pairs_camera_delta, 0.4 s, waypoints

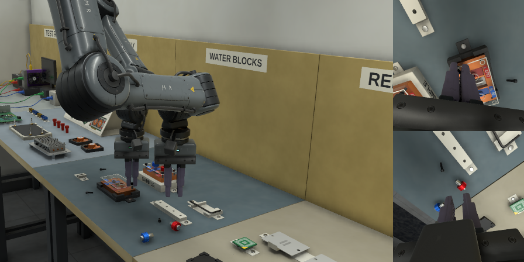R -54 142 1061, -4 97 25, 99 1 13, 18. L -183 142 1261, -3 97 24, -99 -1 -10, 7. Base. Camera 505, 3 -97 -25

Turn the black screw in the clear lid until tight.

R: position x=-1 y=+0 z=+1 | L: position x=+0 y=+0 z=+1 rotation rx=+0.1 ry=+7.8 rz=+2.0 grip=+15 | base forward=+0 left=+0 turn_left=+0.0
